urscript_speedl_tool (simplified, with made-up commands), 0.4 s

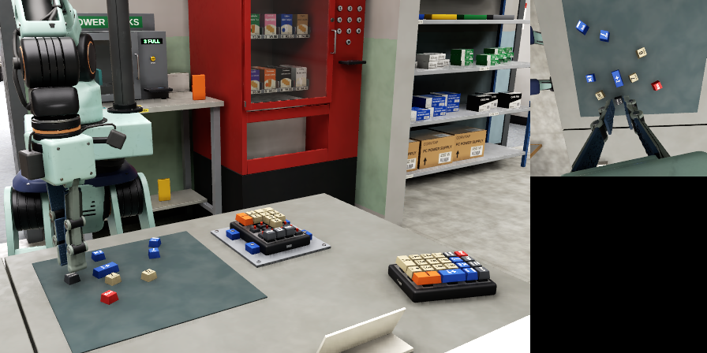R -287 340 742, 0 100 1, 69 0 -72, 22. Camera 385, 0 28 96, 100 0 0

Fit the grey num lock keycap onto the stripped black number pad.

speedl(in_tool([-0.014, -0.004, 0.011, -0.01, 0.00, -0.08]), a=5)
rq_move(215)
